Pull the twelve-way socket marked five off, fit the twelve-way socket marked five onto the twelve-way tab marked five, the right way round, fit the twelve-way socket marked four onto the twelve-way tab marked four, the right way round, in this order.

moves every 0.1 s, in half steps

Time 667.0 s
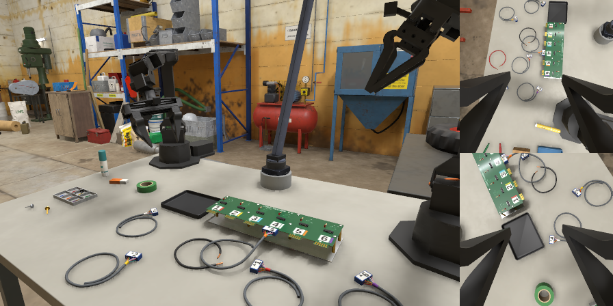C516 R457542424533586461417507445066 L550509356450584523553508584066

R500482500496500500500 L499494503499500503478
R492472514494500500500 L492508507496508500500
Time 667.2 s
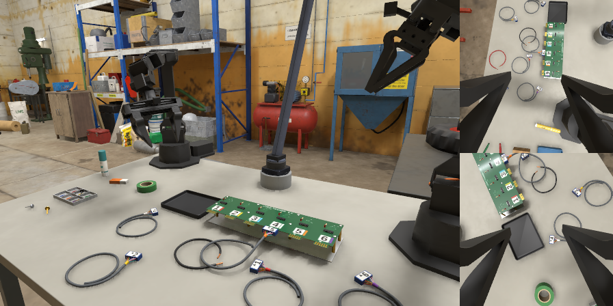C516 R457542424533586461417507445066 L550509356450584524554508584060

R481458539491500499500 L482528513490518495500
R461446573 L467554525480536493500
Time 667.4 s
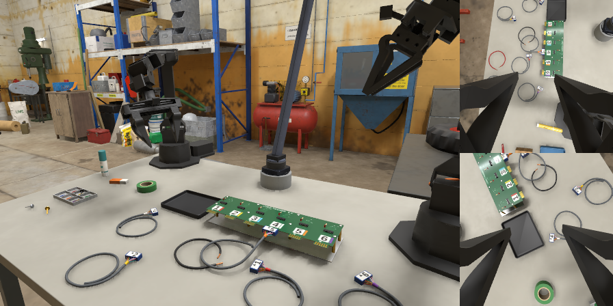C516 R456543425533586461417507445066 L550510357452584523556509582046

R443434603 L455576534470550490500
R432436620 L450590543463562488500
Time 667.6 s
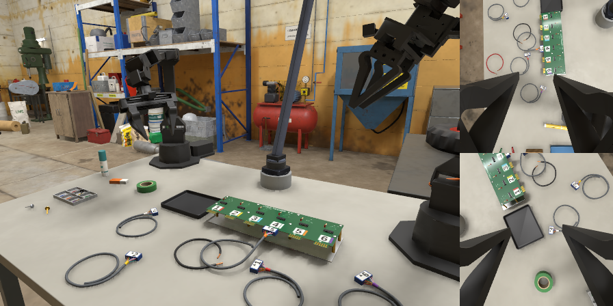C516 R451539433534585460417507445066 L546516359458588522568514572044

R427444628 L449596547461566487500
R434452619 L449598547459568488500
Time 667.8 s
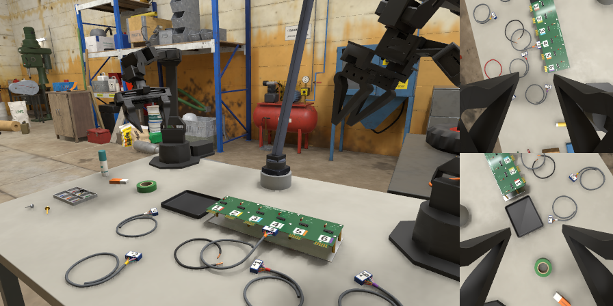C516 R445536443534585460417506444066 L542524363465592520580518557044

R445460598496502500500 L449598545459568488500
R464470569 L449596545457570489500
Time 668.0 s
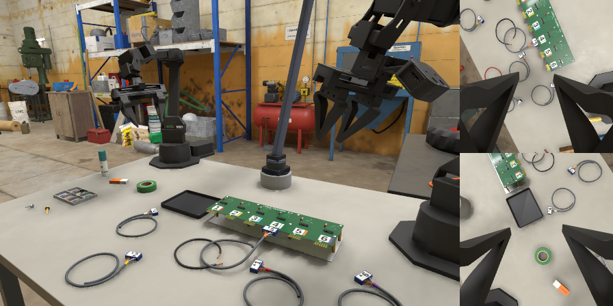C516 R441534450533585459417506445066 L538531366471595515590521539044

R480476542 L449592547457570489500
L448592550459570488500
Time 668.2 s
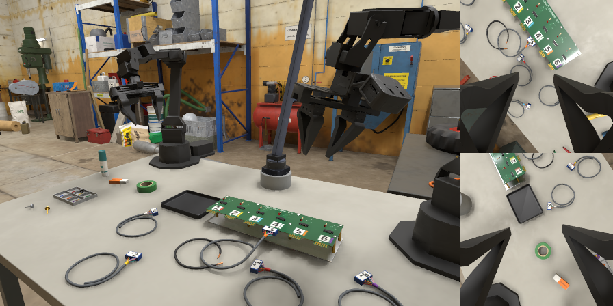C516 R439533453533585460417507445066 L535538369477597509596521519044

L446592549459570488500
L447594546459570488500
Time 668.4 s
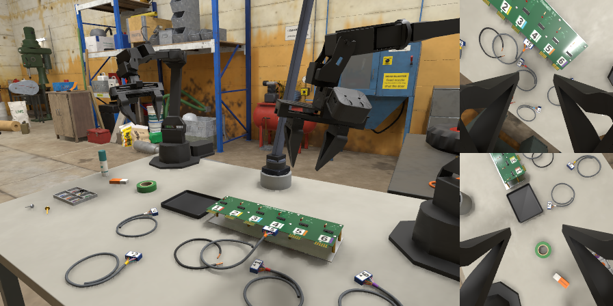C516 R439533453533585460417507445066 L530545373481598503598519499044

L449596545457570489500
R502486506 L444592545458568490500
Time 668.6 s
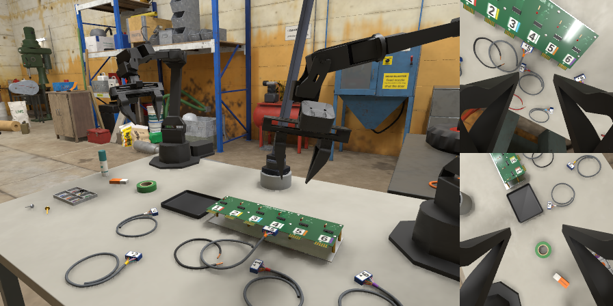C516 R439533453533585460417507445066 L527552376484599495597514479044

L436586546458568490500
L439574542463562493500
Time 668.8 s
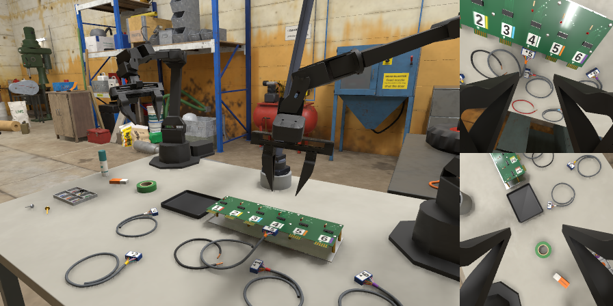C516 R439533453533585460417507445066 L523560379486598486592508461044

L445556536470552494500
L459532526480536499500
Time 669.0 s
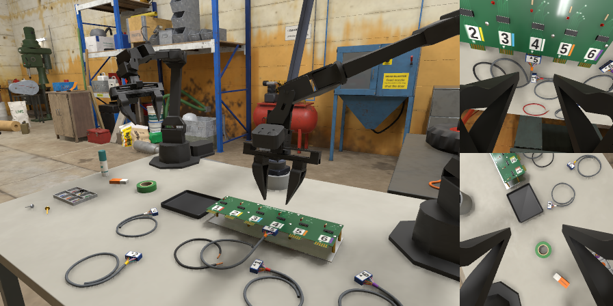C516 R439533453533585460417507445066 L519565382486597481586502449044

L472514517488522502500
hold
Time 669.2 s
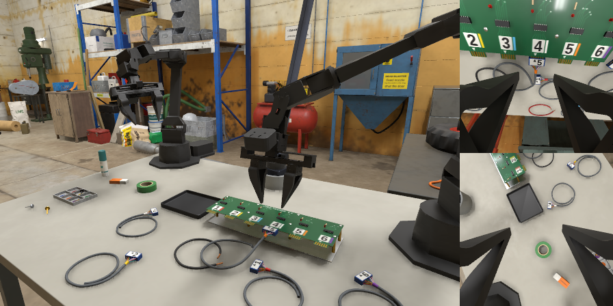C516 R439533453533585460417507445066 L518566383486597479584500445044

hold
L490494502
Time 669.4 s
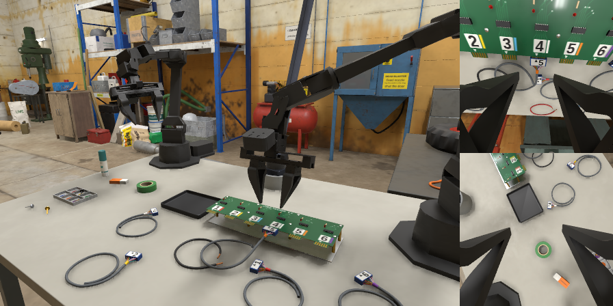C516 R439533453533585460417507445066 L518567383485596478583500444044

L494510496499502503500
L496530489500502500500
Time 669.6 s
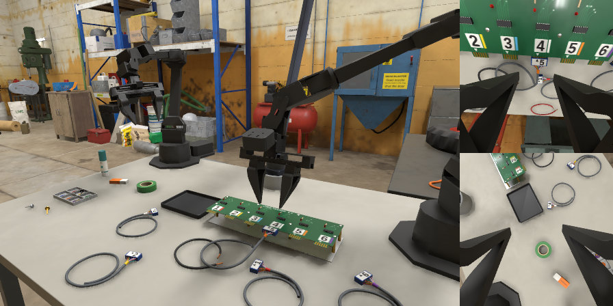C516 R439533453533585460417507445066 L517567383485596478582500443044

L497554480
L494566474499502498500
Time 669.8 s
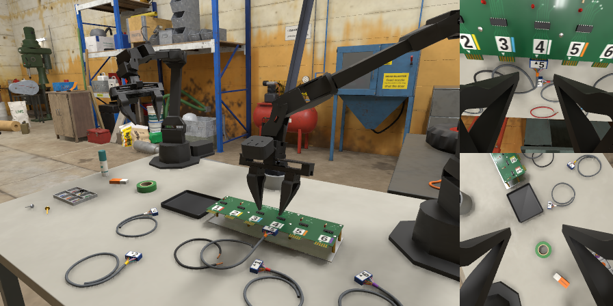C516 R439533453533585460417507445066 L517572382485596478582500443044

L494562479
L494550485500500500500
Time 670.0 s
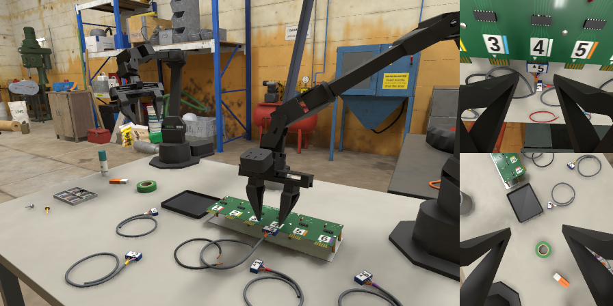C516 R439533453533585460417507445066 L517577380486597478582499443044

L496536491
L498524494
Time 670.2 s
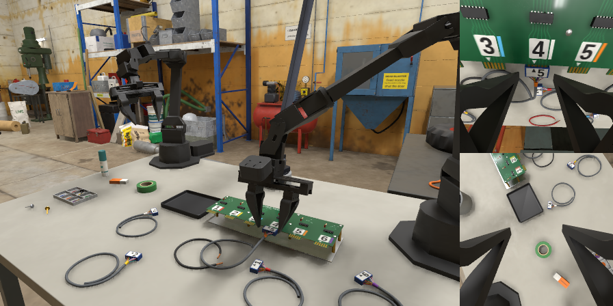C516 R439533453533585460417507445066 L516579380486597478582499443044

hold
hold
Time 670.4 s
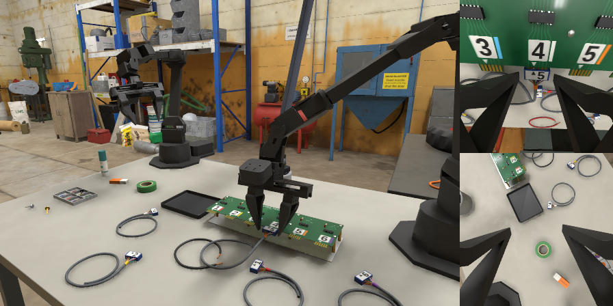C516 R439533453534585460417507445066 L516580380486597478582499443044

hold
hold
L499500496499500503460
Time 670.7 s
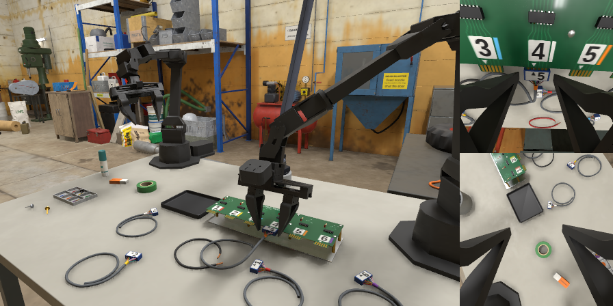C516 R439533453534585460417507445066 L516581380486597478582499443044

L499500496499500503460
L499498498499500503460
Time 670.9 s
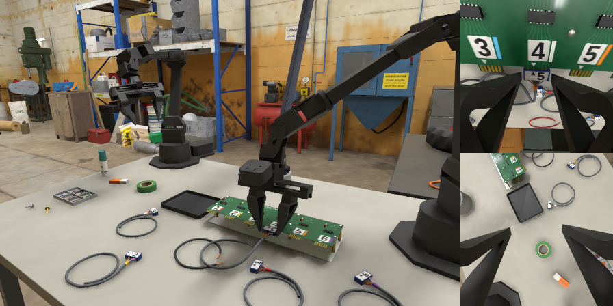C516 R439533453534585460417507445066 L516581379486597478582499443033

L499498498501500502467
L499498498
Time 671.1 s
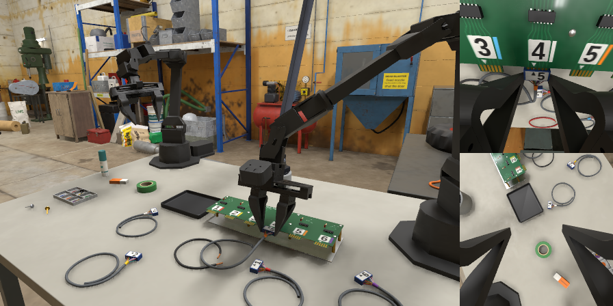C516 R439533453534585460417507445066 L516581380485597478582500443029

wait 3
L495496491
L489494487499500503500
L485492482
L481490477
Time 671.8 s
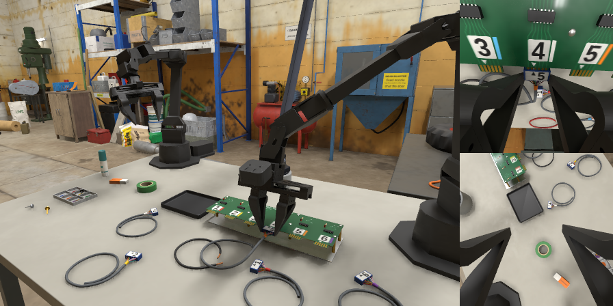C516 R439533453534585460417507445066 L516581379486597479582499442029

L477490473498498505500
L476490471
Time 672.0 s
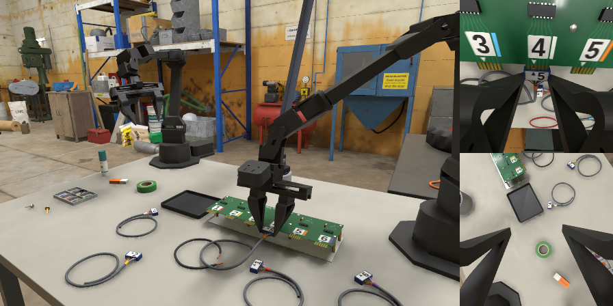C516 R439533453534585460417507445066 L516581378486597478582499442029

L476488471
L482488481
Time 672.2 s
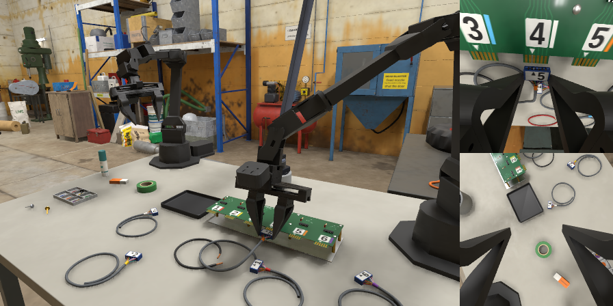C516 R439533453534585460417507445066 L515581376485596477582499443029

hold
hold
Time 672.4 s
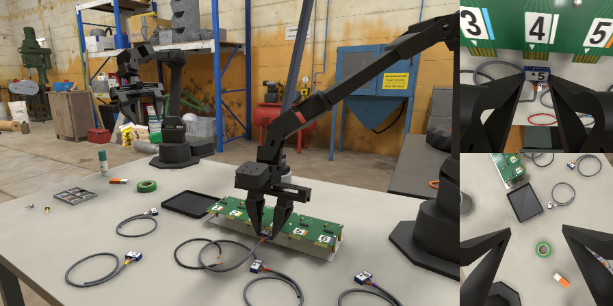C516 R439533453534585460417507445066 L514580375485596477582499443029

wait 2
L501482491500502506500
L515476484501502508500
